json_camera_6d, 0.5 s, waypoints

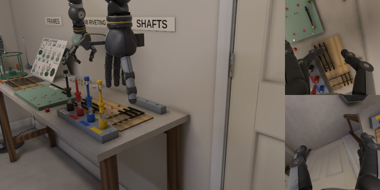R -48 -18 662, 4 95 32, -33 -29 90, 126, tips 0 -75 145, 23 74 147, 0 74 147, -23 74 147. L -291 -178 1325, 3 83 56, 94 -21 26, 41, tips 0 30 145, 23 -100 131, 0 -29 147, -23 -102 129. Base. Camera 465, -4 -95 -32
{"right": {"position": [-0.048, -0.018, 0.662], "rotation": [-0.943, 0.137, -0.304, -0.331, -0.288, 0.899], "gripper": 0.126, "thumb": [0.000, -0.075, 0.145], "index": [0.023, 0.074, 0.147], "middle": [0.000, 0.074, 0.147], "ring": [-0.023, 0.074, 0.147]}, "left": {"position": [-0.291, -0.178, 1.325], "rotation": [-0.336, -0.524, 0.783, 0.941, -0.211, 0.263], "gripper": 0.041, "thumb": [0.000, 0.030, 0.145], "index": [0.023, -0.100, 0.131], "middle": [0.000, -0.029, 0.147], "ring": [-0.023, -0.102, 0.129]}, "base": [0.000, 0.000, 0.000]}

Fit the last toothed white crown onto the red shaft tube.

{"right": {"position": [-0.048, -0.018, 0.663], "rotation": [-0.943, 0.137, -0.304, -0.331, -0.288, 0.898], "gripper": 0.126, "thumb": [0.000, -0.075, 0.145], "index": [0.023, 0.074, 0.147], "middle": [0.000, 0.074, 0.147], "ring": [-0.023, 0.074, 0.147]}, "left": {"position": [-0.299, -0.168, 1.518], "rotation": [-0.181, -0.540, 0.822, 0.983, -0.119, 0.139], "gripper": 0.042, "thumb": [0.000, 0.031, 0.145], "index": [0.023, -0.103, 0.128], "middle": [0.000, -0.029, 0.147], "ring": [-0.023, -0.103, 0.129]}, "base": [0.000, 0.000, 0.000]}
